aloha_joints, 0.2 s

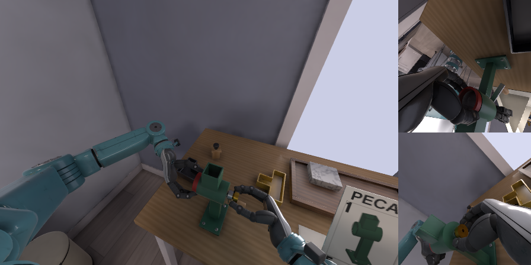R joints 22 27 -46 118 31 -18 91, 431 55 149, -3 100 0, 99 3 -10, 33, tips 15 23 125, 21 71 126, 4 71 125. L joints 51 52 -45 88 130 -95 148, 428 180 148, 3 -100 0, 79 2 62, 53, tips 15 -12 124, 21 -80 125, 4 -80 125. Torso joints 252. Base. Head 27 36. Camera 169 40 543, 73 37 -58, 45 -89 0
[0.891, 0.907, -0.787, 1.532, 2.276, -1.663, 2.575, 0.55, 0.015, -0.012, 0.124, 0.021, -0.080, 0.125, 0.004, -0.080, 0.125, 0.380, 0.468, -0.810, 2.054, 0.550, -0.315, 1.587, 0.34, 0.015, 0.023, 0.125, 0.021, 0.071, 0.126, 0.004, 0.071, 0.125, 0.252, 0.000, 0.000, 0.000, 0.467, 0.621]

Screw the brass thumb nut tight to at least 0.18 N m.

[0.893, 0.904, -0.787, 1.533, 2.275, -1.660, 2.577, 0.39, 0.017, -0.034, 0.121, 0.020, -0.067, 0.124, 0.005, -0.071, 0.123, 0.380, 0.469, -0.811, 2.054, 0.551, -0.313, 1.587, 0.34, 0.015, 0.024, 0.125, 0.021, 0.070, 0.125, 0.004, 0.071, 0.125, 0.252, 0.000, 0.000, 0.000, 0.466, 0.621]
